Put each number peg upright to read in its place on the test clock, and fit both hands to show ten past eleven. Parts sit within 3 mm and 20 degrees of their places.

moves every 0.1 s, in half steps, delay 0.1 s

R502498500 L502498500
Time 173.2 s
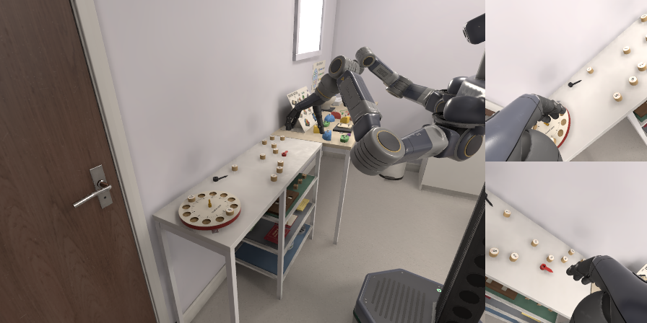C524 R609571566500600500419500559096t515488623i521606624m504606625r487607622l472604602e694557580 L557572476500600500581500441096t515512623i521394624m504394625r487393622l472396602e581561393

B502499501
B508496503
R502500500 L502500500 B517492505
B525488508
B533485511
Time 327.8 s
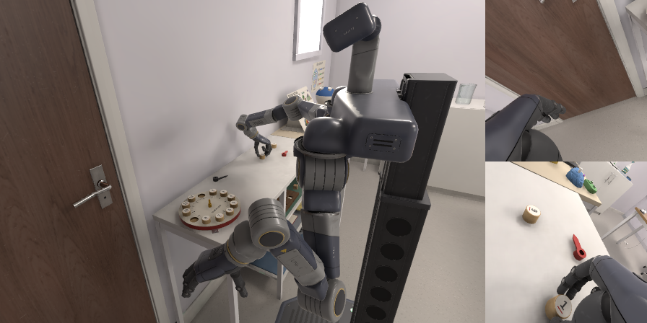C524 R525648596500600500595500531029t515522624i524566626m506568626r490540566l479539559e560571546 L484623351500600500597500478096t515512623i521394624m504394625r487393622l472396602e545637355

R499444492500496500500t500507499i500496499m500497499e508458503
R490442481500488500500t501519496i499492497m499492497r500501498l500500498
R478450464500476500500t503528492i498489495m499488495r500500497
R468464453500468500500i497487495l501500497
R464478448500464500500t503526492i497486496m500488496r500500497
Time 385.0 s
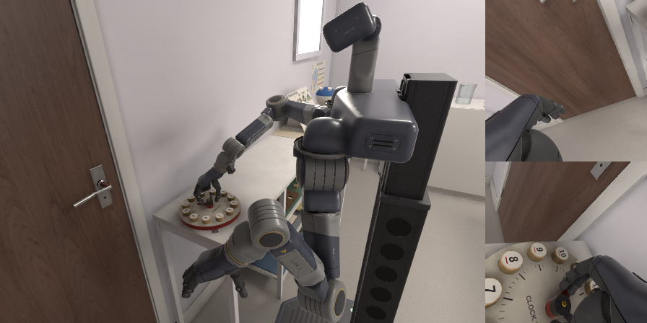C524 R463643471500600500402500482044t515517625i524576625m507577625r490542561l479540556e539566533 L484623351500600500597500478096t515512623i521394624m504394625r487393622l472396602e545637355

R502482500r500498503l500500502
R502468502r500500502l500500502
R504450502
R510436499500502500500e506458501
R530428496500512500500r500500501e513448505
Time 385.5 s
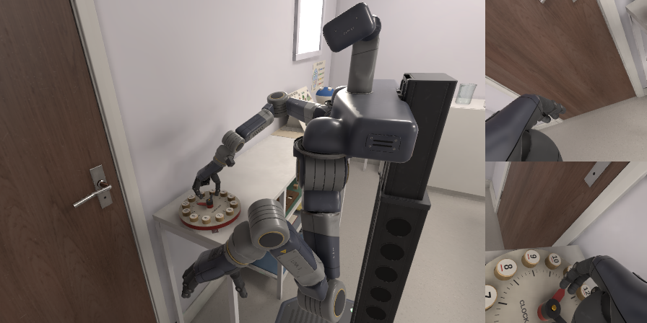C524 R463634472500600500402500482046t515516625i524577625m507577625r490540565l478539559e540563533 L484623351500600500597500478096t515512623i521394624m504394625r487393622l472396602e545637355

R552426494500522500500e519450508
R570446494500528500500e519456506
R578468493500532500500e514466502
R581486490500536500500e506476499
R581496490500536498500e497484494
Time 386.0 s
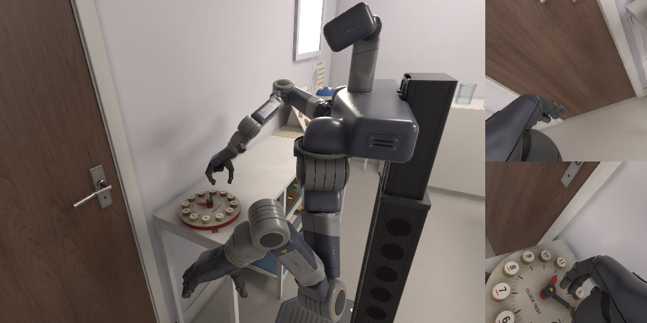C524 R479620470499600500400499506046t515516625i524577625m507577625r490540566l478539559e544550535 L484623351500600500597500478096t515512623i521394624m504394625r487393622l472396602e545637356

R581500490500536498500e488488487
R581500490500536498500e484488484
R581500490500534498500
R581500490500534500500
R575500491502532500500
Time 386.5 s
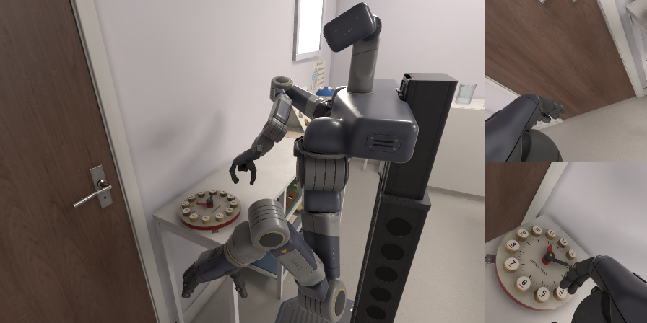C524 R501620467500600500408500539046t515516625i524577625m507577625r490540566l478539559e542547532 L484623351500600500597500478096t515512623i521394624m504394625r487393622l472396602e545637355

R568502492502528498500e466500468
R554502494500522498500
R538500495500516498500
R520500498500508498500
R508500499
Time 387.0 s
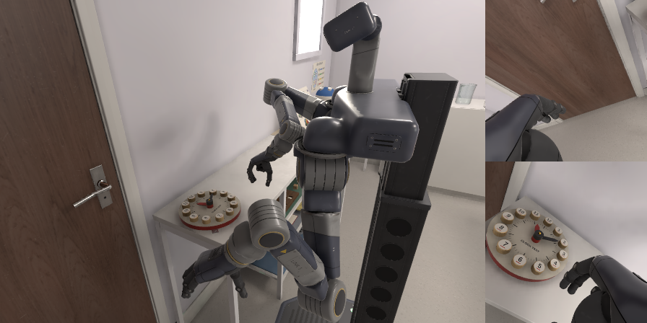C524 R515620466500600500418500557046t515516625i524577625m507577625r490540566l478539559e534548525 L484623351500600500597500478096t515512623i521394624m504394625r487393622l472396602e545637356

hold
R502500500500500500500
hold
hold
hold
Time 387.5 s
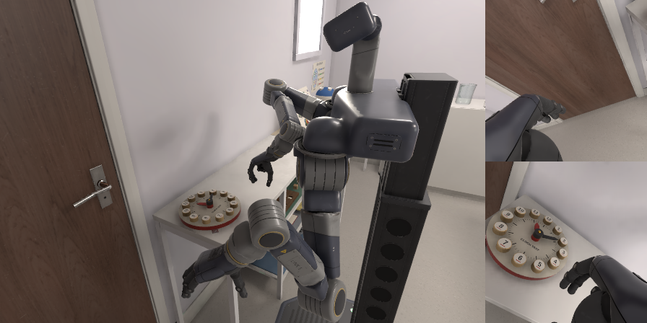C524 R515620466500600500418500557046t515516625i524577625m507577625r490540566l478539559e534548524 L484623351500600500597500478096t515512623i521394624m504394625r487393622l472396602e545637356

hold
hold
hold
hold
hold
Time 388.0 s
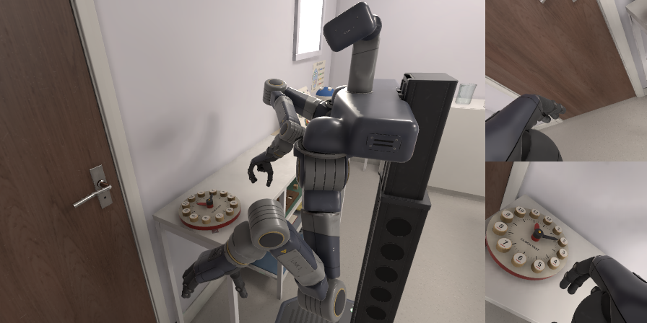C524 R515620466500600500418500557046t515516625i524577625m507577625r490540566l478539559e534548524 L484623351500600500597500478096t515512623i521394624m504394625r487393622l472396602e545637356

done
